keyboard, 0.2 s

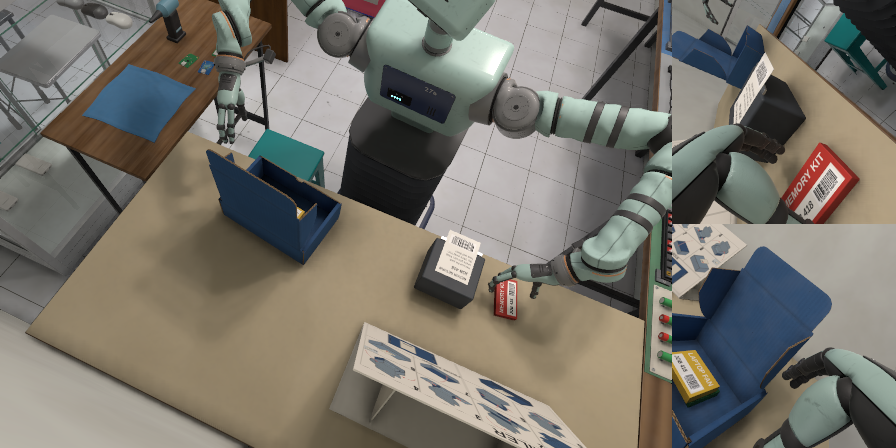R -159 732 621, 10 95 -29, -22 -26 -94, 80, tips 12 -7 104, 17 85 105, 3 85 105. L 481 864 304, -5 97 -23, 98 0 -22, 81, tips 13 9 104, 18 -87 105, 3 -87 105. Base. Camera 905, 8 88 47, 100 -9 0

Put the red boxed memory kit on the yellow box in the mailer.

R> s1 L> a1 f12 s4 x11 thumb 0 -6 0 index 0 5 1 middle 0 2 0
